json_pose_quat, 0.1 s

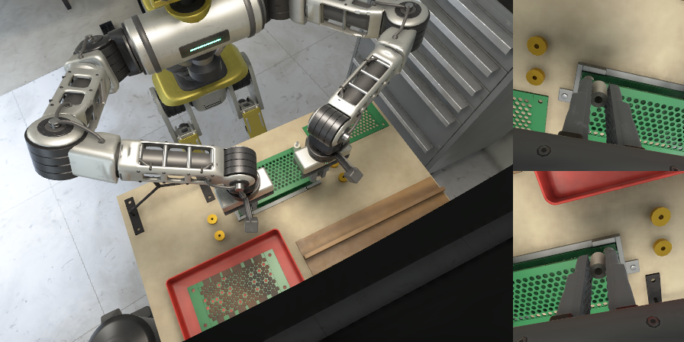R 441 -60 102, 0 0 -100, 0 -100 0, 15. L 439 122 100, 1 0 -100, 0 -100 0, 15. Base. Camera 705 -120 850, -41 14 -90, 43 90 -5
{"right": {"position": [0.441, -0.060, 0.102], "rotation": [0.001, -1.000, 0.002, -0.001], "gripper": 0.015}, "left": {"position": [0.439, 0.122, 0.100], "rotation": [0.002, -1.000, 0.001, -0.004], "gripper": 0.015}, "base": [0.000, 0.000, 0.000]}

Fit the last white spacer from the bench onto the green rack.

{"right": {"position": [0.417, -0.065, 0.125], "rotation": [0.001, -1.000, 0.002, 0.001], "gripper": 0.000}, "left": {"position": [0.417, 0.128, 0.124], "rotation": [0.003, -1.000, 0.001, -0.002], "gripper": 0.000}}
